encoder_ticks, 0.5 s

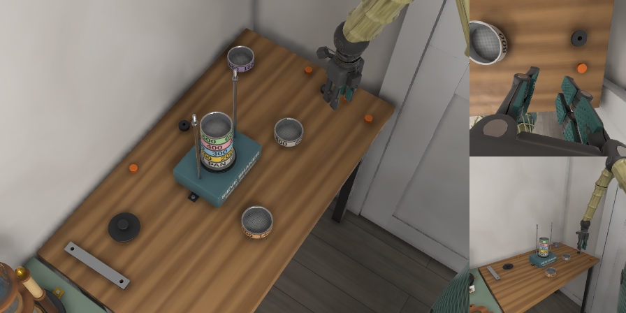R joints 147 28 -34 117 -4 -21 -1, 492 -619 110, -1 0 -100, -62 -78 0, 38. Torso joints 608. Camera 444 425 1458, 16 -49 -86, -95 -32 0
3724,2367,1656,3381,2006,1807,2032,38,608

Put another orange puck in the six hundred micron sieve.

3693,2451,1621,3309,1991,1814,2001,38,608
